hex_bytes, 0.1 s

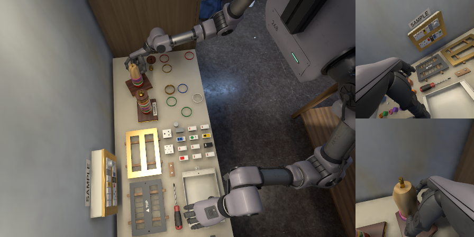R -230 936 631, -14 77 -63, -94 8 32, 34, tips 15 13 114, 24 79 115, 5 45 64, -12 43 57, -28 40 51. L 85 804 -31, 0 100 0, 95 0 30, 96, tips 15 12 123, 26 -105 124, 5 -106 125, -16 -106 122, -40 -102 103. Base. Camera 1062, 0 93 36, 100 0 0

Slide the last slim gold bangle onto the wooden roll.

7307CC77C7D17E982692C7F37D083A80181582D80080082780080082780080081A800800800800800800000800800800800800800800800800800800800800800800800800800
